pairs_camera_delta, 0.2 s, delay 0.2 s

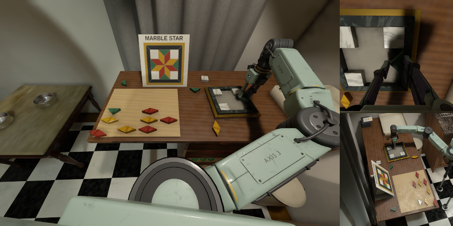R 426 -106 644, 0 62 79, 100 -4 3, 33. Base. Camera 1303, 0 -61 -79

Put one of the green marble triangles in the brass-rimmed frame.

position x=+1 y=+5 z=+7 grip=-33
